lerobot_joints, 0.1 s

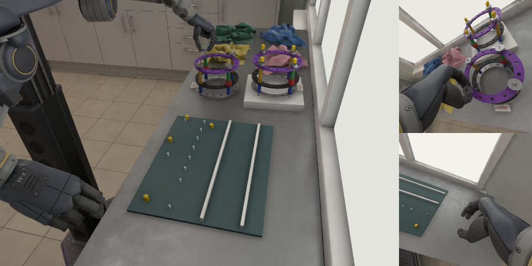R joints 92 59 -43 98 80 -99 2, 380 -450 231, 3 34 -94, 100 -9 0, 32, tips 15 23 125, 24 70 126, 7 70 125, -10 40 66, -21 39 60. L joints 103 88 -92 119 63 -61 45, 387 427 156, 0 0 -100, -92 -39 0, 18, tips 14 -29 124, 24 -61 125, 7 -63 126, -10 -43 56, -22 -42 51. Torso joints 659. Base. Camera 675 -721 641, -22 76 -62, 97 24 -4
{"right_j1.pos": 91.6, "right_j2.pos": 58.6, "right_j3.pos": -43.0, "right_j4.pos": 97.6, "right_j5.pos": 80.2, "right_j6.pos": -99.3, "right_j7.pos": 1.7, "right_grip.pos": 33, "right_thumb_x.pos": 15.1, "right_thumb_y.pos": 23.5, "right_thumb_z.pos": 124.5, "right_index_x.pos": 24.1, "right_index_y.pos": 70.1, "right_index_z.pos": 125.6, "right_middle_x.pos": 6.7, "right_middle_y.pos": 70.4, "right_middle_z.pos": 125.2, "right_ring_x.pos": -9.8, "right_ring_y.pos": 40.4, "right_ring_z.pos": 65.7, "right_little_x.pos": -21.1, "right_little_y.pos": 38.7, "right_little_z.pos": 59.6, "left_j1.pos": 103.3, "left_j2.pos": 88.3, "left_j3.pos": -91.7, "left_j4.pos": 118.9, "left_j5.pos": 62.6, "left_j6.pos": -61.2, "left_j7.pos": 45.1, "left_grip.pos": 19, "left_thumb_x.pos": 14.1, "left_thumb_y.pos": -28.9, "left_thumb_z.pos": 124.2, "left_index_x.pos": 23.6, "left_index_y.pos": -61.3, "left_index_z.pos": 125.4, "left_middle_x.pos": 6.7, "left_middle_y.pos": -63.1, "left_middle_z.pos": 125.6, "left_ring_x.pos": -9.9, "left_ring_y.pos": -43.2, "left_ring_z.pos": 56.1, "left_little_x.pos": -21.8, "left_little_y.pos": -41.5, "left_little_z.pos": 50.8, "t1.pos": 659.5, "forward.pos": 0.0, "left.pos": 0.0, "turn_left.pos": 0.0}

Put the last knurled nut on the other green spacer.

{"right_j1.pos": 91.6, "right_j2.pos": 58.6, "right_j3.pos": -43.0, "right_j4.pos": 97.6, "right_j5.pos": 80.2, "right_j6.pos": -99.3, "right_j7.pos": 1.7, "right_grip.pos": 33, "right_thumb_x.pos": 15.2, "right_thumb_y.pos": 23.3, "right_thumb_z.pos": 124.5, "right_index_x.pos": 24.2, "right_index_y.pos": 70.9, "right_index_z.pos": 125.6, "right_middle_x.pos": 6.7, "right_middle_y.pos": 70.3, "right_middle_z.pos": 125.1, "right_ring_x.pos": -9.8, "right_ring_y.pos": 40.5, "right_ring_z.pos": 65.2, "right_little_x.pos": -20.8, "right_little_y.pos": 38.7, "right_little_z.pos": 59.6, "left_j1.pos": 103.3, "left_j2.pos": 87.5, "left_j3.pos": -92.6, "left_j4.pos": 118.8, "left_j5.pos": 61.4, "left_j6.pos": -60.8, "left_j7.pos": 45.2, "left_grip.pos": 4, "left_thumb_x.pos": 16.0, "left_thumb_y.pos": -40.9, "left_thumb_z.pos": 121.2, "left_index_x.pos": 22.6, "left_index_y.pos": -56.2, "left_index_z.pos": 123.4, "left_middle_x.pos": 6.0, "left_middle_y.pos": -56.5, "left_middle_z.pos": 123.5, "left_ring_x.pos": -10.2, "left_ring_y.pos": -42.7, "left_ring_z.pos": 55.8, "left_little_x.pos": -21.4, "left_little_y.pos": -41.5, "left_little_z.pos": 50.7, "t1.pos": 659.5, "forward.pos": 0.0, "left.pos": 0.0, "turn_left.pos": 0.0}
